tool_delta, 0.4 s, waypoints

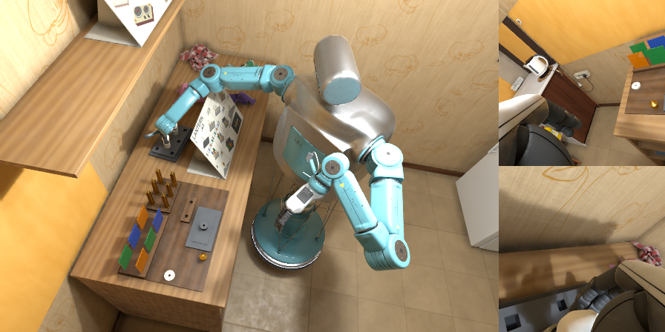R -327 1177 982, 0 100 1, -26 -1 96, 27, tips 16 25 124, 24 66 125, 6 66 125. L 193 884 444, 0 100 0, 77 0 64, 96, tips 15 12 123, 21 -106 124, 4 -106 125. Base. Camera 1271, 5 82 58, 100 -7 0

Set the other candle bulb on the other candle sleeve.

R499500501500499498502t500499500i500501500m500501500 L500500500 B500500500
